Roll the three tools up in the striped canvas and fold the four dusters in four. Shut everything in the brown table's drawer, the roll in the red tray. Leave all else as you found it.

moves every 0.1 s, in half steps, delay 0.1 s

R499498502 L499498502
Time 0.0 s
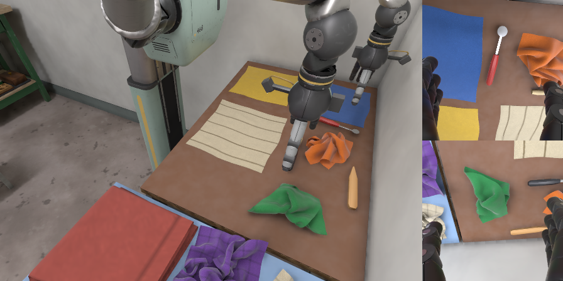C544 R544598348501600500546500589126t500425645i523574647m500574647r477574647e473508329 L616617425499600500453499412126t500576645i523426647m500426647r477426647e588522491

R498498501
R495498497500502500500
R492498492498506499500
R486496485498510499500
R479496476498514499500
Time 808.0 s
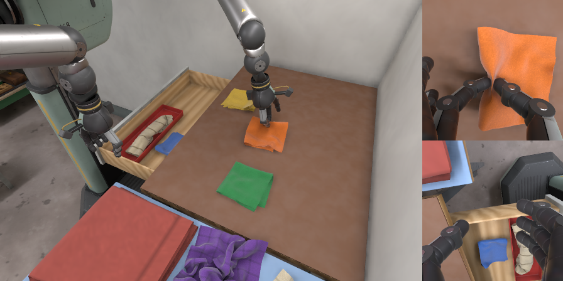C544 R419632378500600500416500554060t500461645i523538647m500538647r477538646e390531319 L546647419526596493464503407001t500509645i523422645m500491647r477421645e498541484

L494468491498504501500
L492462492498504501500
L494456491498506501500
L497456495498506501500
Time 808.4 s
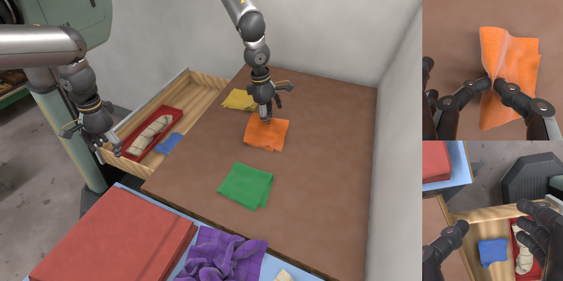C544 R419632378500600500416500554060t500461645i523538647m500538647r477538646e390531319 L545640417526596491460502408001t500509645i523422645m500491647r477421645e498538485

L497456497500504500500
L496456499
L494454500
L494454502
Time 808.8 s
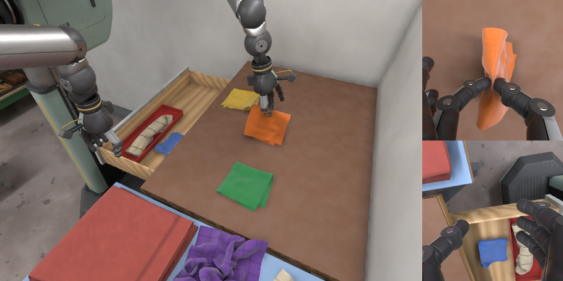C544 R419632378500600500416500554060t500461645i523538647m500538647r477538646e390531319 L544630416526596490458501409001t500509645i523422645m500491647r477421645e498532486

L494456508
L491460513
L487464522
L487468528
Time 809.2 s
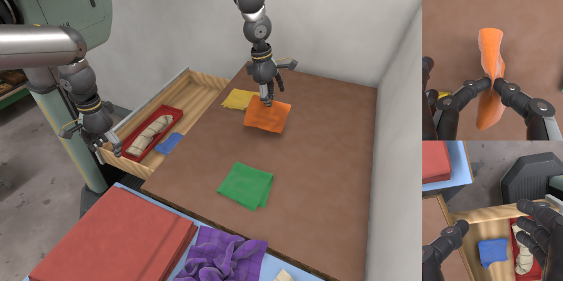C544 R419632378500600500416500554060t500461645i523538647m500538647r477538646e390531319 L543621418526596490458502409001t500509645i523422645m500491647r477421645e498527489

L488476526
L490484519
L494492510
hold
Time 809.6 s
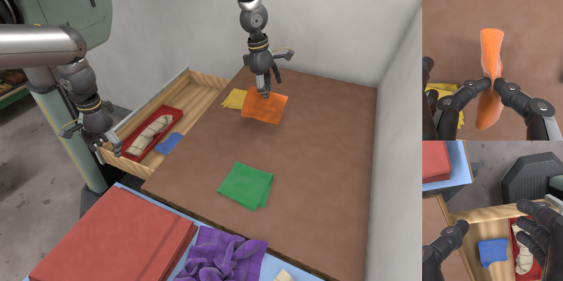C544 R419632378500600500416500554060t500461645i523538647m500538647r477538646e390531319 L541617422526596490458501409001t500509645i523422645m500491647r477421645e497524495

L499498502
L499498502
hold
hold
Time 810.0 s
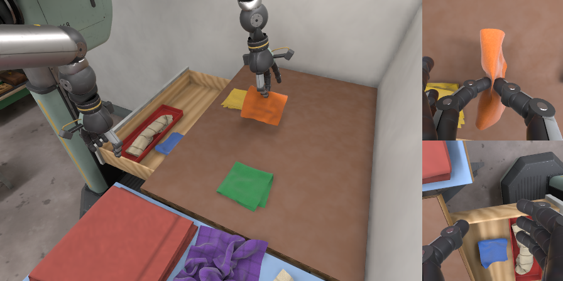C544 R419632378500600500416500554060t500461645i523538647m500538647r477538646e390531319 L541617422526596490458502409001t500509645i523422645m500491647r477421645e497523496

hold
hold
hold
hold
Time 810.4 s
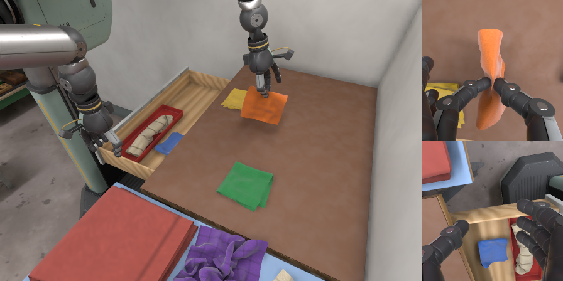C544 R419632378500600500416500554060t500461645i523538647m500538647r477538646e390531319 L541617422526596490458502409001t500509645i523422645m500491647r477421645e497523496

hold
hold
hold
hold
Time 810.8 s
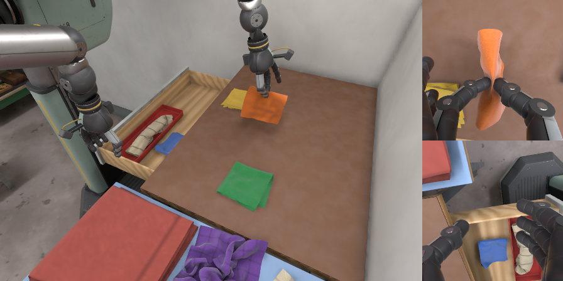C544 R419632378500600500416500554060t500461645i523538647m500538647r477538646e390531319 L541617422526596490458502409001t500509645i523422645m500491647r477421645e497524496

hold
hold
hold
hold
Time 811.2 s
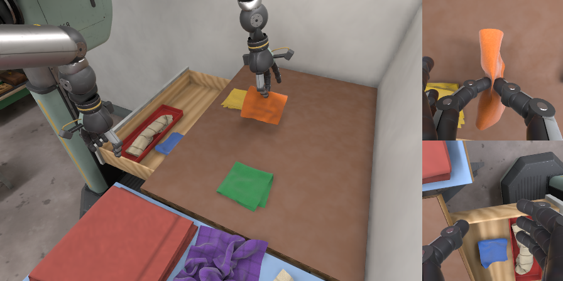C544 R419632378500600500416500554060t500461645i523538647m500538647r477538646e390531319 L541617422526596490458502409001t500509645i523422645m500491647r477421645e497524496

hold
hold
hold
hold
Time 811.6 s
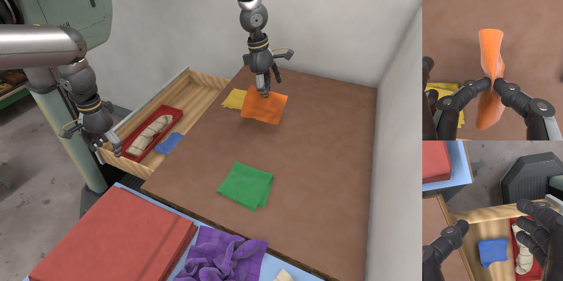C544 R419632378500600500416500554060t500461645i523538647m500538647r477538646e390531319 L541617422526596490458502409001t500509645i523422645m500491647r477421645e497523496

hold
L494498516
L488496534
L484496556498502499500
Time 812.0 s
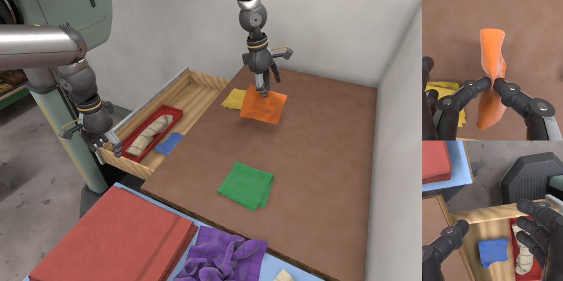C544 R419632378500600500416500554060t500461645i523538647m500538647r477538646e390531319 L540617424526596490458502409001t500509645i523422645m500491647r477421645e498523497

L479496570
L476496574500502500500e495492569
L475498572500502500500e493492568
L475498572499502498500
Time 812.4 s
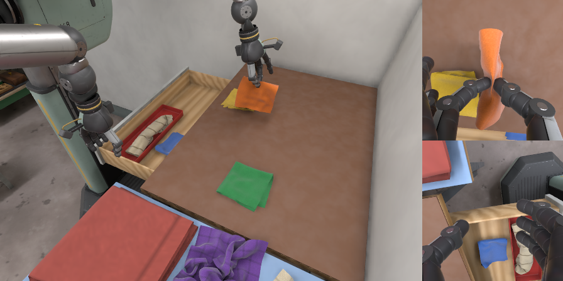C544 R419632378500600500416500554060t500461645i523538647m500538647r477538646e390531319 L535616439526596489457501410001t500509645i523422645m500491647r477421645e497522512

L475498571
L475498572500502500500
L475498572500504500500
L473500573
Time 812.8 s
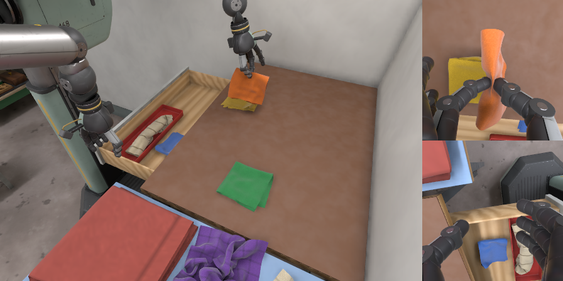C544 R419632378500600500416500554060t500461645i523538647m500538647r477538646e390531319 L530616455527595487455501411001t500509645i523422645m500491647r477421645e494522529

L473500571500502500500
L473498571499502498500
L473498571
L473500571
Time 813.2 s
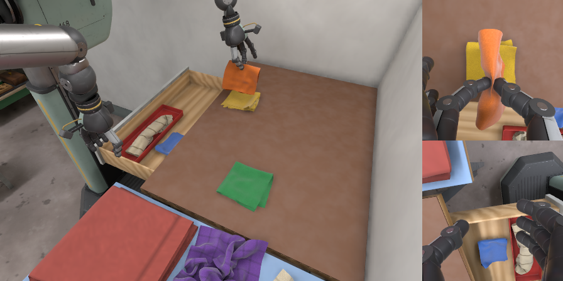C544 R419632378500600500416500554060t500461645i523538647m500538647r477538646e390531319 L525616470528595486454501411001t500509645i523422645m500491647r477421645e487526546

L471502572502500499500
L471500570
L470502568503500497500
L470504568
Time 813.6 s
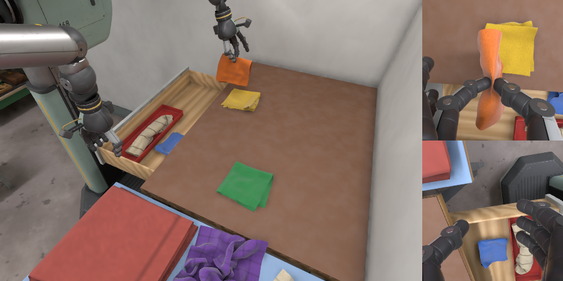C544 R419632378500600500416500554060t500461645i523538647m500538647r477538646e390531319 L519616486529595487454502411001t500509645i523422645m500491647r477421645e477532561

L469506570
L468508568502500499500
L470510566
L472512567503500497500
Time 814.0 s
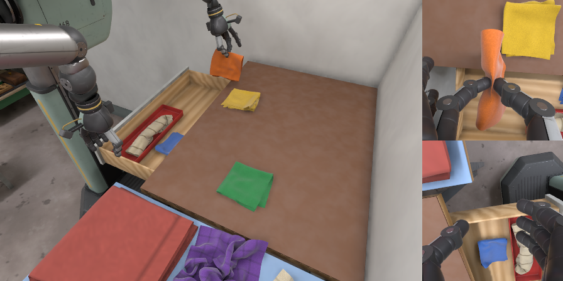C544 R419632378500600500416500554060t500461645i523538647m500538647r477538646e390531319 L512618501530595488454504412001t500509645i523422645m500491647r477421645e463542574

L471514565
L473524565505500497500e434524532
L476534560507500496500e442504525
L478546551509500496500e455494518
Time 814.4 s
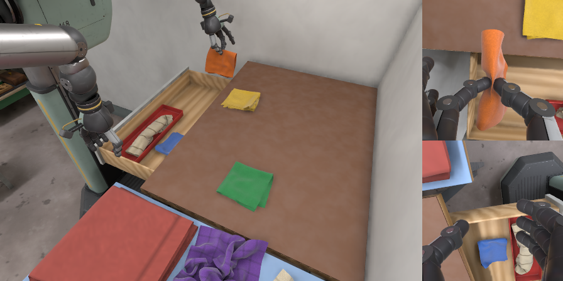C544 R419632378500600500416500554060t500461645i523538647m500538647r477538646e390531319 L507623516532594491454508412001t500509645i523422645m500491647r477421645e447552583

L483556539509500496500e468492512
L491564529509500496500e487494505
L497570521509500496500e502498499
L500572515511500495500e519500493
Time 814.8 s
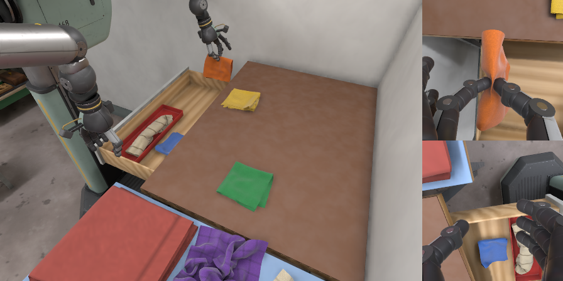C544 R419632378500600500416500554060t500461645i523538647m500538647r477538646e390530319 L504636524535594497454515413001t500509645i523422645m500491647r477421645e440550586

L503568510511500493500e534490489
L502558506509500494500e538488488
L500540500507500496500
L501516498
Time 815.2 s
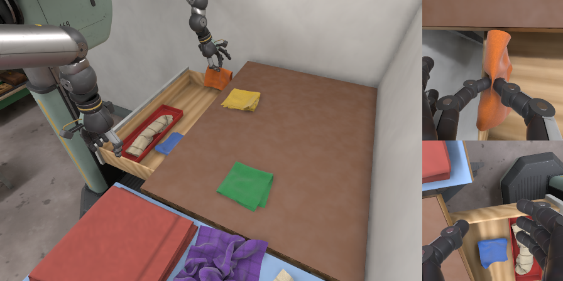C544 R419632378500600500416500554060t500461645i523538647m500538647r477538646e390531319 L505650526538592504455523414001t500509645i523422645m500491647r477421645e446549584

hold
L498498499499500498500
hold
hold
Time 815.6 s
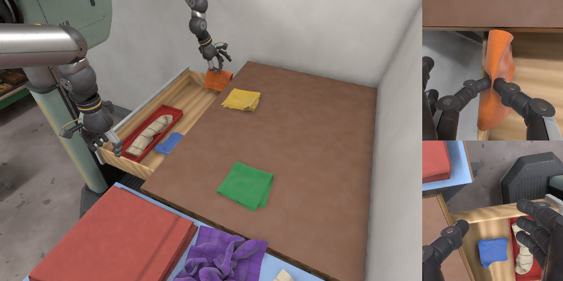C544 R419632378500600500416500554060t500461645i523538647m500538647r477538646e390531319 L506652526539592505455524414001t500509645i523422645m500491647r477421645e448549582

hold
hold
L498496499
hold
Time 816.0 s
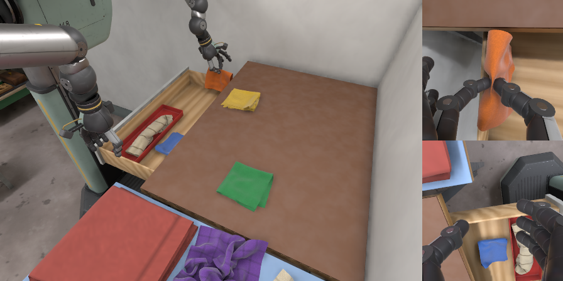C544 R419632378500600500416500554060t500461645i523538647m500538647r477538646e390531319 L506652526539592505455524414001t500509645i523422645m500491647r477421645e448549583

hold
L499498498
hold
L498498499
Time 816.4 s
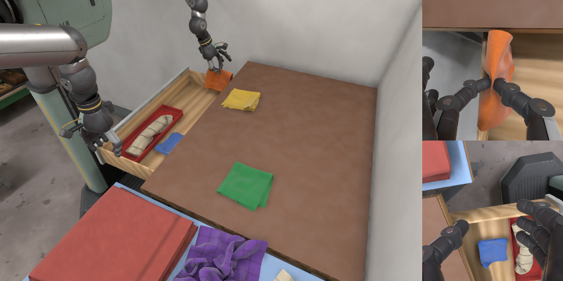C544 R419632378500600500416500554060t500461645i523538647m500538647r477538646e390531319 L506652526539592505455524414001t500509645i523422645m500491647r477421645e448549582

hold
hold
hold
hold
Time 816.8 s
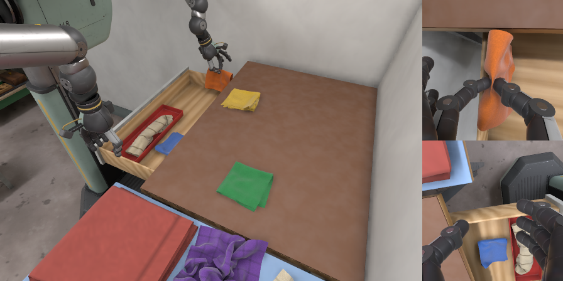C544 R419632378500600500416500554060t500461645i523538647m500538647r477538646e390531319 L506652526539592505455524414001t500509645i523422645m500491647r477421645e448549582

hold
hold
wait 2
L495506497502500499500
L494516493503500497500
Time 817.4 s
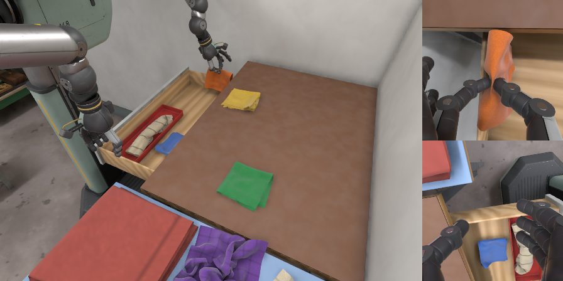C544 R419632378500600500416500554060t500461645i523538647m500538647r477538646e390531319 L506652525539592505455524414001t500509645i523422645m500491647r477421645e448549582

L492526486505500497500
L489532480507502496500
L486532477507502496500
L483528475507500496500
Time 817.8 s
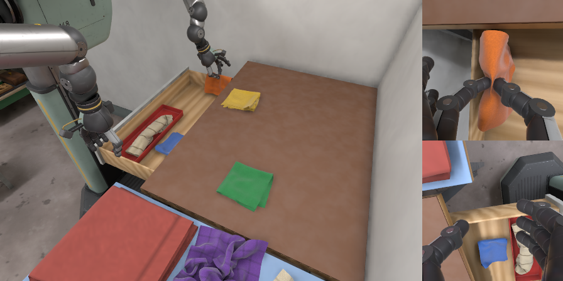C544 R419632378500600500416500554060t500461645i523538647m500538647r477538646e390531319 L504658522541591509455529415001t500509645i523422645m500491647r477421645e456549579

L482524472507500496500
L482524470505500497500e553520457
L482524470505500497500e547528457
L481526468505500497500
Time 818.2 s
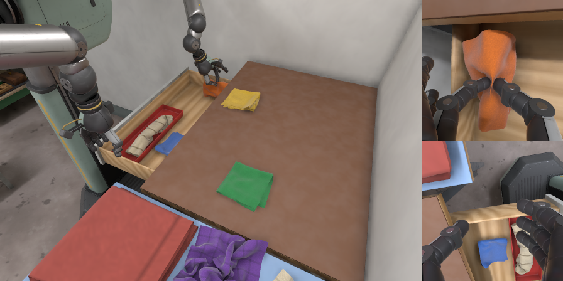C544 R419632378500600500416500554060t500461645i523538647m500538647r477538646e390531319 L501665516544589513456534417001t500509644i523422645m500491647r477421645e468552570

L482526470505500497500
L484528471
L485528473503500497500
L483528473505500497500
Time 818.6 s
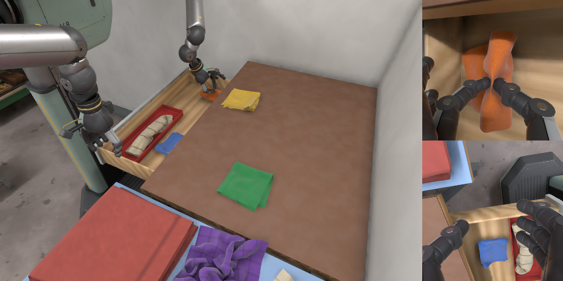C544 R419632378500600500416500554060t500461645i523538647m500538647r477538646e390531319 L497671510545588516457537418001t500509644i523422645m500491647r477421645e478558560

L482528472506500498500
L484526471506500498500
L484524469
L482520470503500497500
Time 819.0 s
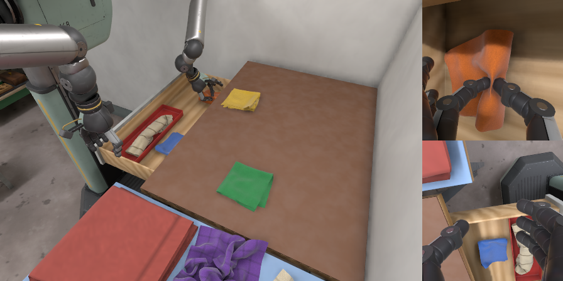C544 R419632378500600500416500554060t500461645i523538647m500538647r477538646e390531319 L494677503547586519457541420001t500509644i523422645m500491647r477421645e485566547

L485516475503500497500
L489510482
L494504491502500499500
hold
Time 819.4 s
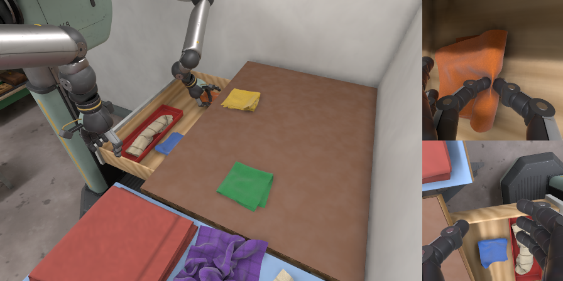C544 R419632378500600500416500554060t500461645i523538647m500538647r477538646e390531319 L491680498548585521458543420001t500509644i523422645m500491647r477421645e488574537

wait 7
Lt500488494i500498499m500521489r500498499
Lt500498497i500489494m500509494r500489494
Lt500509500i500482490m500494498r500486492
Lt500512501i500482489m500489500r500481487
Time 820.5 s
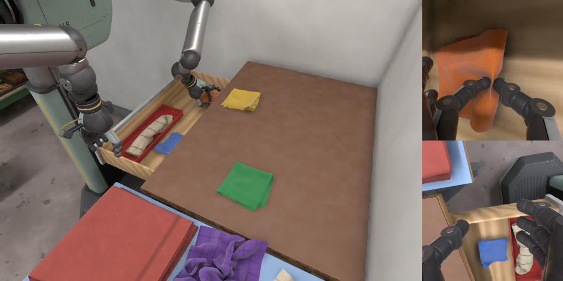C544 R419632378500600500416500554060t500461645i523538647m500538647r477538646e390531319 L491681498548585521458543420001t500509644i523420644m500491647r477418644e488574536

Lt500513501i500487491m500488500r500486489
Lt500508501i500491492r500491493
Lt500504500i500494495m500497500r500495495
Lt500501500
